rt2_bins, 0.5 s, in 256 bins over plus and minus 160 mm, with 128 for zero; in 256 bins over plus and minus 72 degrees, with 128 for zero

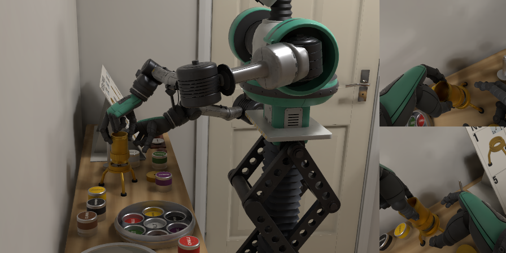R 439 -45 114, 52 63 -57, 75 -66 -4, 82, tips 15 -2 124, 24 95 125, 6 95 125, -10 40 66, -22 39 60. L 478 6 160, 0 0 -100, -98 -19 0, 41, tips 15 -18 124, 24 -75 125, 6 -75 126, -10 -43 56, -22 -41 51. Base. Camera 462 1424 633, -13 -95 -30, -99 13 2

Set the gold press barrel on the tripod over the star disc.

0 152 158 101 128 128 128 43 128 130 128 128 127 128 128 127 128 128 128 128 128 128 128 129 127 126 127 128 214 185 128 128 128 128 128 128 128 128 128 128 128 128 128 128 128 128 128 128
